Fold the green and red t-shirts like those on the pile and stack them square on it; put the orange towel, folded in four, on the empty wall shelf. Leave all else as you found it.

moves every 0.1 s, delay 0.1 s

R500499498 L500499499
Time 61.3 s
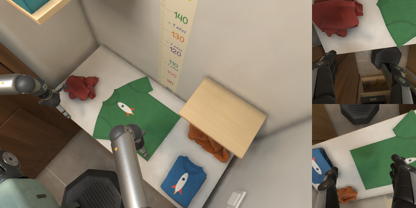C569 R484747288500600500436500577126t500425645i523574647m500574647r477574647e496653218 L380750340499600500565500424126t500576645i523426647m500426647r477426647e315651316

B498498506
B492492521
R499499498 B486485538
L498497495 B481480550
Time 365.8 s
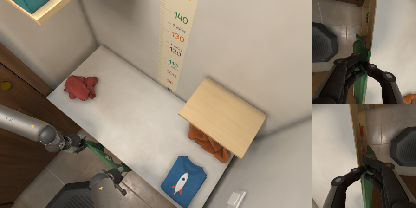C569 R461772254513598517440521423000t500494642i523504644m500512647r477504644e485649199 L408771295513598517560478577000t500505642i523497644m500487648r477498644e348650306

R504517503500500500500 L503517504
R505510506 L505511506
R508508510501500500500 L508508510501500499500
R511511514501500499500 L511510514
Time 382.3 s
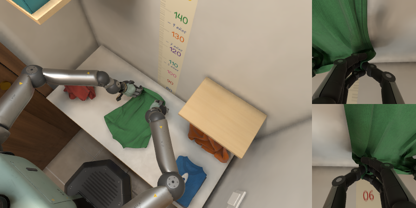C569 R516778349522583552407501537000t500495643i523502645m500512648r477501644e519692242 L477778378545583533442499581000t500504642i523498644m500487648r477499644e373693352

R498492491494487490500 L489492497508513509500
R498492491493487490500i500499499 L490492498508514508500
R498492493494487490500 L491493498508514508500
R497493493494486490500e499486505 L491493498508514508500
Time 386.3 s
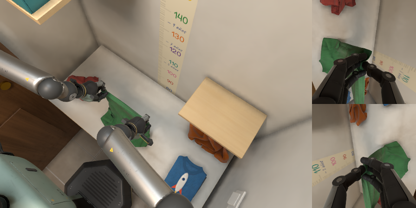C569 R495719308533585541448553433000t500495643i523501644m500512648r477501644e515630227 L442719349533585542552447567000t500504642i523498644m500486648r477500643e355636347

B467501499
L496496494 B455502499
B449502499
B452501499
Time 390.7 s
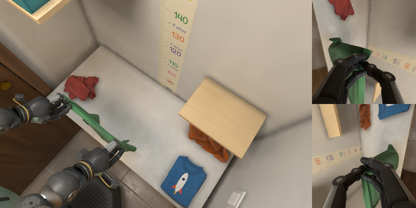C569 R473677274541574553454567442000t500495643i523501644m500512648r477501644e484608178 L420676316541575552546433559000t500504643i523498644m500486648r477500643e323609302

hold
hold
hold
hold
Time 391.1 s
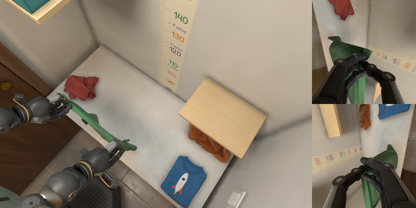C569 R473677274541574553454567442000t500495643i523501644m500512648r477501644e484608178 L420676316541575553546433559000t500504643i523498644m500486648r477500643e323609302

hold
hold
hold
hold
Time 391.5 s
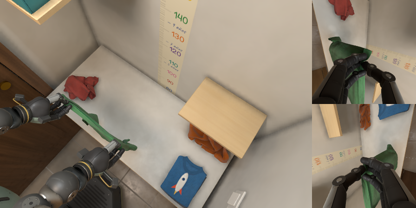C569 R473677274541574553454567442000t500495643i523501644m500512648r477501644e484608178 L420676316541575553546433559000t500504643i523498644m500486648r477500643e323609302

hold
hold
hold
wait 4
B495500500
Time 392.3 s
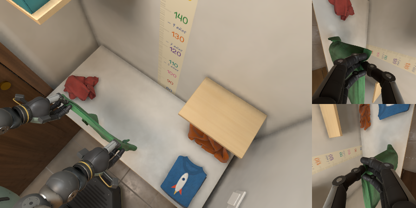C569 R473677274541574553454567442000t500495643i523501644m500512648r477501644e484608178 L420676316541575553546433559000t500504643i523498644m500486648r477500643e323609302

B483500501
B469500501
B460500501
B463500501
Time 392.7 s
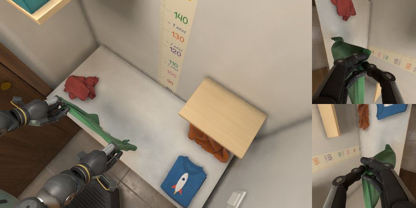C569 R470678271541575552454566441000t500495643i523501644m500512648r477501644e480608173 L416677312541575552546434559000t500504643i523498644m500486648r477500643e318609296

B475500501
hold
hold
hold
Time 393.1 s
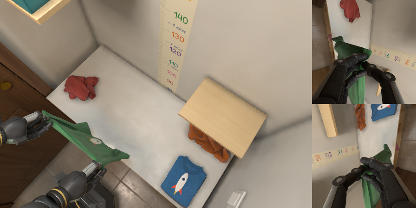C569 R459675258541573554455568442000t500495643i523501644m500512648r477501644e473608164 L406675299541574553545432558000t500504643i523498644m500486648r477500643e311609288

hold
hold
hold
hold
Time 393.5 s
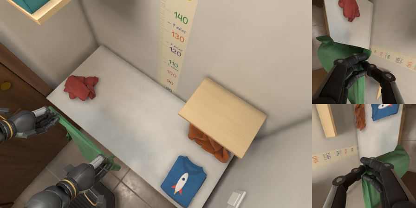C569 R462677262541575553454567441000t500495643i523501644m500512648r477501644e473608165 L409677303541575552546434559000t500504643i523498644m500486648r477500643e311609288

hold
hold
hold
hold
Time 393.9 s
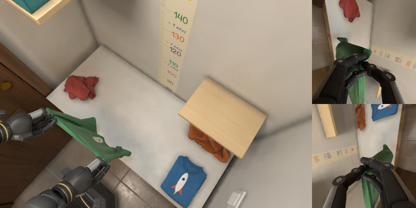C569 R461677261541574553454567441000t500495643i523501644m500512648r477501644e473608165 L408677302541575553546433559000t500504643i523498644m500486648r477500643e311609288

hold
R498506495499500501500 L498506496499500501500
R499517495497500502500 L499517496497500503500
R501529496494500504500 L500529496495500504500
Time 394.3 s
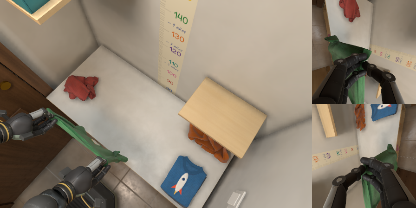C569 R461678260540575552454566441000t500495643i523501644m500512648r477501644e474608165 L408678302540575552546434559000t500504643i523498644m500486648r477500643e312609288

R501537495493501505500 L500537495493500505500
R499539494493501506500e510511514 L499540495493500505500e515510512
R497539494493500506500e509511514 L497539495493500505500e514510512
R496539494494500505500 L496538494494500505500e516513514
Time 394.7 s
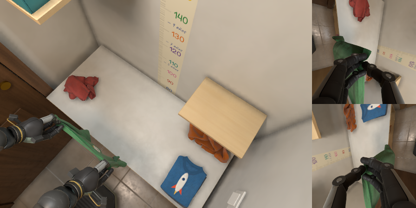C569 R461693259535582545449557435000t500495643i523501644m500512648r477501644e478612171 L408693300535582545551443565000t500504643i523498644m500486648r477500643e318613293

R496539495494500504500 L496539495494500505500e516515514
R497540496494500504500 L496540496494500504500e515516514
R498540496495500504500 L497539496495500504500e515516515
R497540496495500505500 L497540496495500504500e517518514
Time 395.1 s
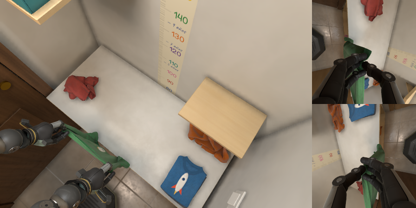C569 R460711257529588536445547430000t500495643i523501644m500512648r477501644e481618179 L407711298529588537554453570000t500504642i523498644m500486648r477500643e325619299

R497540496495500505500 L497540496494500504500e516520514
R498539496495500504500 L497538496495500504500e515521514
R498539497495500504500 L497539497495500504500m500512495e516523513
R498540498495500504500 L498540498495500504500e516524512
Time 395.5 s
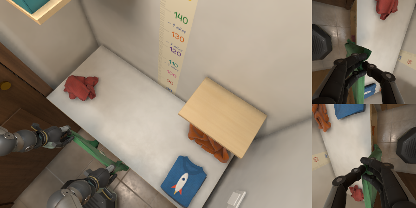C569 R459730255523593529442537427000t500496643i523501644m500512648r477501644e485627187 L406729297523593529557463573000t500504642i523498644m500486648r477500643e332627305

R499540499495500504500 L499540499495500504500e517525511
R500541499496500503500 L499540499496500503500e516526511
R500539499497500502500 L500539500497500502500e514526510
R500539499498500502500 L500539500497500502500e511531511
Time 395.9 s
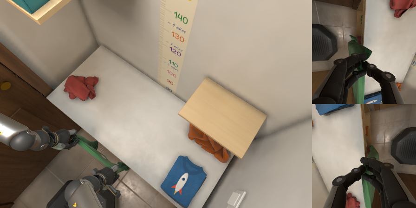C569 R459748255518596522441528425000t500496642i523501644m500513648r477501644e488638195 L406748297517596522559472576000t500504642i523498644m500486648r477500643e339638310

R500540500498500502500 L500540500498500502500e508539513
R501540501498500502500e506534512 L500540501498500502500
R501538502498500502500e509539506 L501538502498500502500
R501531501498500502500e506533505 L501530501498500501500
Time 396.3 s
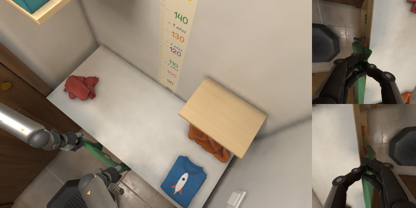C569 R459766255515597518440523424000t500496642i523501644m500513648r477501644e490651202 L406766297514597518560477577000t500504642i523498644m500486648r477500643e344653314

R501523500 L502522501e502524504
R503514503 L503514503e499523504
R505510506 L504511507e498518503
R508511511501500499500e502516501 L508512512501500499500
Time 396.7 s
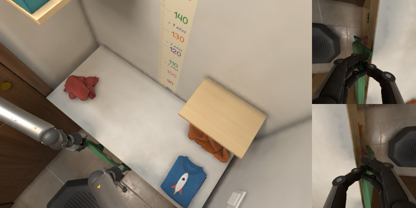C569 R460777256513598516439521423000t500496642i523501644m500513648r477501644e492661203 L407777298513598516560479577000t500504642i523498644m500486648r477500643e346663316

R511515514e503523500 L511515514
R514515516502500499500e501520502 L513514516502500499500
R514512516502500499500 L513512516
R513506516502500498500 L513506516502500499500
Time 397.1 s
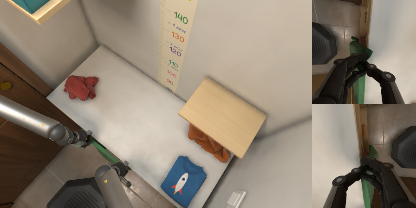C569 R465784263514597517440522423000t500496642i523501644m500513648r477501644e492669204 L412784304514597518560478577000t500504642i523498644m500486648r477500643e348668316

R512502517502500498500 L513503517502500498500
R513500518502500498500 L513500517502500498500
R514500518502500498500 L514500518502500498500
R515500518503500499500 L515500518502500498500
